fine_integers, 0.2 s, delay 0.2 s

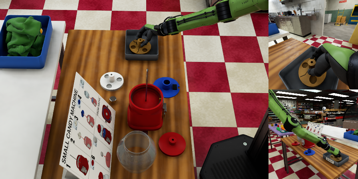R 410 -651 49, 57 1 -82, 1 -100 0, 34, tips 15 22 125, 24 71 126, 6 71 125, -10 42 62. Base. Camera 928 707 1406, -21 -60 -77, -95 33 1
41011,-65115,4913,-29927,-146,-9413,3421,1542,2170,12451,2415,7125,12565,589,7057,12550,-1009,4187,6215,0,0,0

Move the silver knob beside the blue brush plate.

41349,-64906,8774,-30161,1238,-9483,4361,1542,1770,12451,2415,7625,12565,589,7657,12550,-1009,3987,6615,-2,0,2
